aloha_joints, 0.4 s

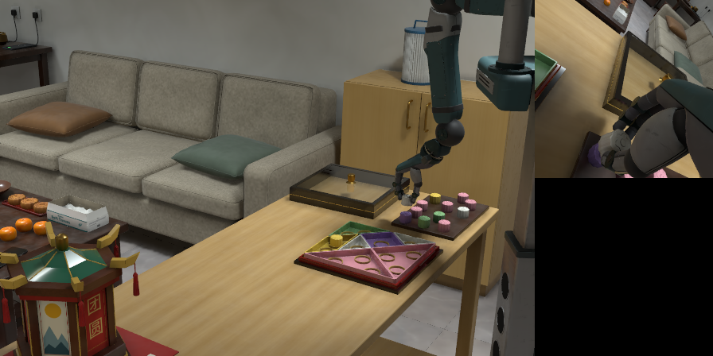R joints -48 80 112 -47 3, 323 314 94, -5 0 -100, 70 71 -4, 25, tips 16 26 125, 22 66 125, 4 67 125. Torso joints 917. Base. Camera -1663 601 834, 94 5 -33, 6 -100 1
[-0.832, 1.404, 1.952, -0.826, 0.054, 0.26, 0.016, 0.026, 0.125, 0.022, 0.066, 0.125, 0.004, 0.067, 0.125, 0.917, 0.000, 0.000, 0.000]

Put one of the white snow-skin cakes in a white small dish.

[-1.106, 1.462, 2.050, -0.959, 0.192, 0.25, 0.016, 0.028, 0.125, 0.022, 0.065, 0.125, 0.004, 0.066, 0.125, 0.917, 0.000, 0.000, 0.000]
